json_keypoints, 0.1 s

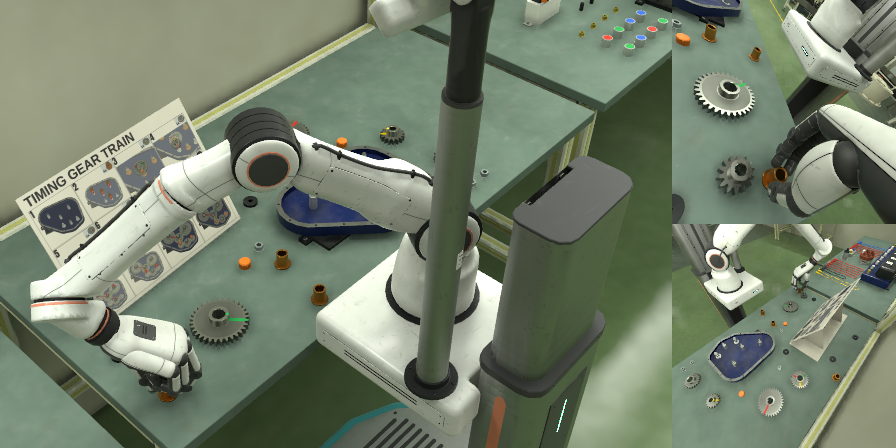R 334 416 36, 0 0 -100, -64 -77 0, 18, tips 21 44 177, 34 84 178, 9 83 178, -14 57 94, -30 56 84. Base. Camera -569 937 1322, 51 -54 -67, -73 -68 0
{"arm": {"points": [334.1, 416.2, 156.4, 346.2, 430.6, 36.3, 321.9, 401.5, 36.4], "thumb": [21.3, 44.0, 176.9], "index": [33.7, 83.5, 178.0], "middle": [8.7, 82.9, 178.4], "ring": [-13.9, 57.1, 93.9], "little": [-30.4, 55.6, 84.4]}, "base": [0.0, 0.0, 0.000]}

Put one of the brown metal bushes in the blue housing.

{"arm": {"points": [333.9, 416.5, 156.5, 340.4, 424.3, 36.5, 327.2, 408.4, 36.5], "thumb": [22.3, 60.0, 172.9], "index": [32.7, 74.5, 176.0], "middle": [8.7, 77.9, 175.4], "ring": [-13.8, 57.1, 89.9], "little": [-29.4, 56.6, 80.4]}, "base": [-0.1, -0.1, 0.000]}
